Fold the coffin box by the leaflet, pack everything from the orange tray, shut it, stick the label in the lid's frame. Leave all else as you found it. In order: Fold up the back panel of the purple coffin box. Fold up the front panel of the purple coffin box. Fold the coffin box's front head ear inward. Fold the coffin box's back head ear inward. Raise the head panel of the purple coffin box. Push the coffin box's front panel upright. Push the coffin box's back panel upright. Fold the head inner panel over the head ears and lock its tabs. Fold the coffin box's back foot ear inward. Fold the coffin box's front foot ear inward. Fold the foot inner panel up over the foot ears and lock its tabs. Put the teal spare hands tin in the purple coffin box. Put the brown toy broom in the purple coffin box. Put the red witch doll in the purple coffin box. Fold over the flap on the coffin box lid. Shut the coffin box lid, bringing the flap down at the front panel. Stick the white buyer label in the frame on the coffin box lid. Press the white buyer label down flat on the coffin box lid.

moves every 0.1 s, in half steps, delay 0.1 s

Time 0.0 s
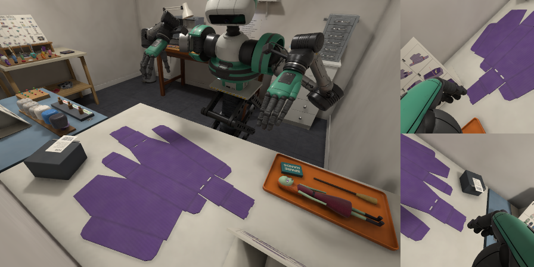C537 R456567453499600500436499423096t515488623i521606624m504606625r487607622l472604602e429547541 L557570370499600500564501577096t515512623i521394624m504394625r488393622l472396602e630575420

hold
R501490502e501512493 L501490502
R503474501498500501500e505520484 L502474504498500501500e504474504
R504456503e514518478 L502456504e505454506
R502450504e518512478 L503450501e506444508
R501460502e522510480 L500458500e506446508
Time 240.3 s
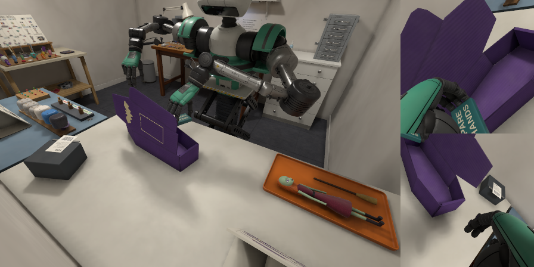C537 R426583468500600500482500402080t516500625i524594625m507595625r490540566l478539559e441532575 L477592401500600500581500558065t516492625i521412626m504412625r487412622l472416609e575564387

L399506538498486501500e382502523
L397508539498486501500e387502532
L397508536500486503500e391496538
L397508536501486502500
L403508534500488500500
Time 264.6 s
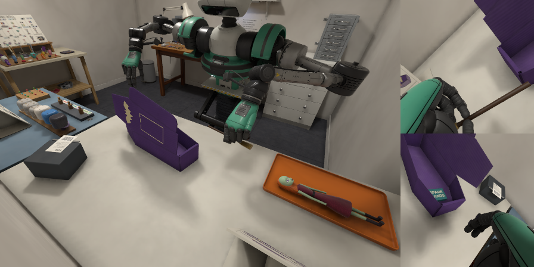C537 R426583468500600500482500402080t516500625i524594625m507595625r490540566l478539559e441532575 L525592366506600507562491578000t518464606i519447607m506455563r490458556l478458551e621554397

L394506542503508498500e393560457
L395506543503508498500
L396508545503508498500
L399508548502506499500
L399510548502506499500
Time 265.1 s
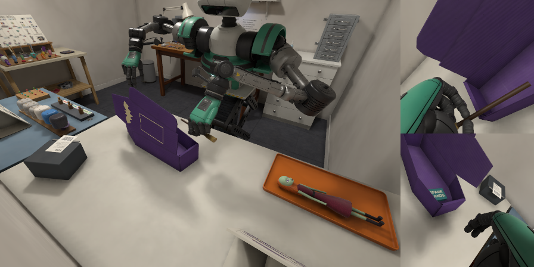C537 R426583468500600500482500402080t516500625i524594625m507595625r490540566l478539559e441532575 L496594378509599510567487573000t518464606i519447607m506455563r490458556l478458551e594566389

L399510548503506498500
L399510548503506498500
L400510550503506498500e395502506
L406510545
L440506530502502499500
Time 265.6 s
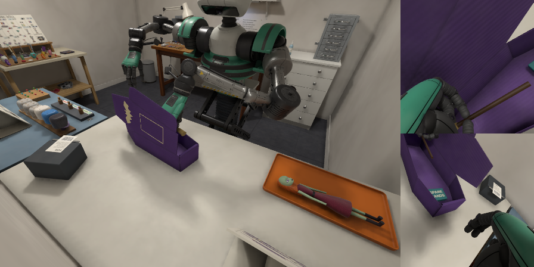C537 R426583468500600500482500402080t516500625i524594625m507595625r490540566l478539559e441532575 L474597389512599512570483570000t518464606i519447607m506455563r490458556l478458551e567569390

L477502512500502500500
hold
hold
hold
hold
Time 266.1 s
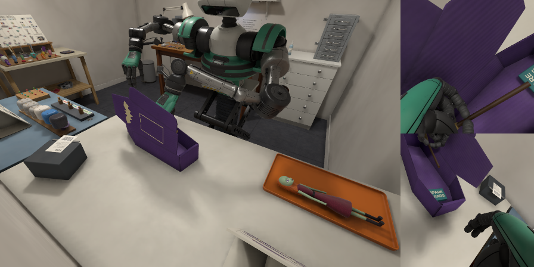C537 R426583468500600500482500402080t516500625i524594625m507595625r490540566l478539559e441532575 L471597390512599512570483569000t518464606i519447607m506455563r490458556l478458551e564569390

L500532503500498500500
L501566504
L499588506
L499584506500498500500
L499572506
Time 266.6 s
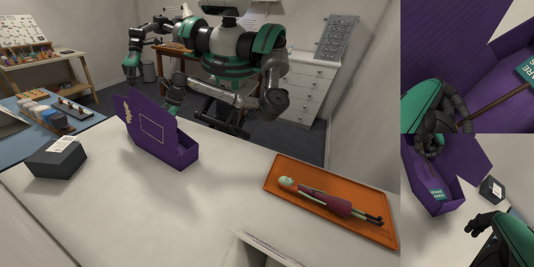C537 R426583468500600500482500402080t516500625i524594625m507595625r490540566l478539559e441532575 L470612391512598512569483570000t518464606i519447607m507455563r490458556l478458551e566575393

L501558504500498500500
L498540501
L500528500
L500514500
hold
